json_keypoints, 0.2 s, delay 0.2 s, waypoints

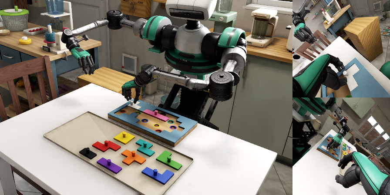R 384 -427 163, 5 27 -96, 18 95 27, 26, tips 15 26 124, 23 67 125, 7 67 125, -9 40 66, -21 39 59. L 345 -176 61, -2 -7 -100, 16 98 -7, 25, tips 15 -27 124, 24 -67 125, 7 -67 125, -10 -40 66, -21 -40 59. Base. Camera 1394 571 737, -75 -47 -46, -55 84 3
{"right": {"points": [378.5, -459.2, 278.3, 380.1, -448.6, 156.6, 388.2, -405.0, 169.2], "thumb": [14.9, 26.0, 124.1], "index": [23.4, 67.2, 125.4], "middle": [6.8, 66.9, 125.1], "ring": [-9.5, 40.1, 66.3], "little": [-21.4, 39.3, 59.4]}, "left": {"points": [346.6, -167.2, 180.6, 348.3, -153.6, 59.3, 340.8, -198.3, 62.7], "thumb": [15.0, -26.7, 124.3], "index": [24.1, -67.1, 125.3], "middle": [6.8, -67.1, 125.0], "ring": [-10.0, -40.2, 66.1], "little": [-21.3, -39.6, 59.3]}, "base": [0.0, 0.0, 0.000]}

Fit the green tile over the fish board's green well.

{"right": {"points": [379.7, -459.2, 278.7, 380.9, -448.7, 156.9, 388.3, -404.9, 169.5], "thumb": [15.1, 25.8, 124.1], "index": [23.4, 67.2, 125.3], "middle": [6.8, 67.0, 125.1], "ring": [-9.5, 40.1, 66.5], "little": [-20.7, 39.3, 59.0]}, "left": {"points": [385.9, -108.1, 202.9, 383.8, -93.7, 81.6, 390.3, -138.3, 84.7], "thumb": [15.2, -27.2, 124.3], "middle": [6.8, -67.2, 125.0], "ring": [-10.0, -40.2, 65.5], "little": [-21.3, -38.9, 59.9]}, "base": [-0.2, -0.3, 0.000]}
